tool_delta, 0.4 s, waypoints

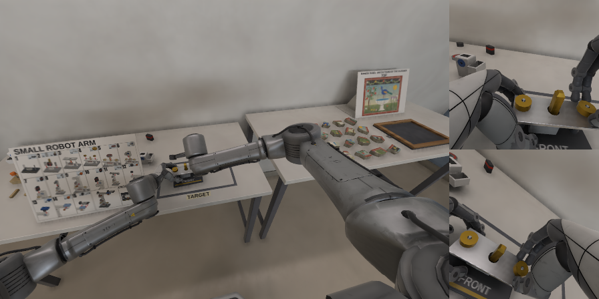R -136 563 533, 1 100 1, -19 0 98, 28, tips 15 28 134, 26 72 135, 6 72 134, -11 44 66. L -225 608 510, 56 73 39, 52 5 -85, 55, tips 13 -18 134, 25 -90 135, 7 -89 135, -11 -44 70. Base. Camera 638, 0 66 75, 100 0 0

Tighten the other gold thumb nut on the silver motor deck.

R499500501500502405491t501505500i500495500m500496501r500499506 L494501506500499500507t499506501i500500500m500498500r500500499
